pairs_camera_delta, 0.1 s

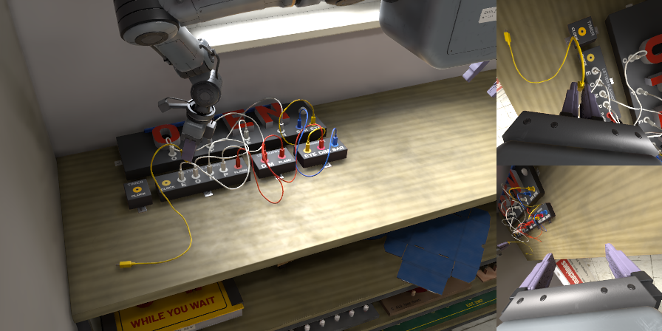R 638 -223 1343, -53 70 49, 84 34 42, 94. L -155 -31 1269, -28 72 63, 18 -61 77, 11. Base. Camera 897, 0 -79 -62

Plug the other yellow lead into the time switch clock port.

R: position x=+0 y=+0 z=+0 | L: position x=-54 y=-3 z=+4 rotation rx=+1.5 ry=-5.0 rz=+6.3 grip=-11
